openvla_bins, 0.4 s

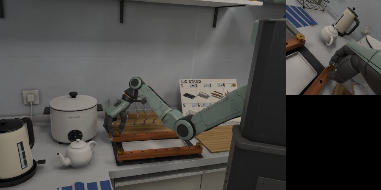R -138 185 1198, -5 95 30, -88 10 -46, 20, tips 19 36 149, 31 75 150, 8 74 150, -13 51 68. Base. Camera 619, 5 -95 -30

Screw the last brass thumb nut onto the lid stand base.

118 134 108 128 121 126 59 129 123 127 128 132 128 128 133 128 128 128 129 128 128 128
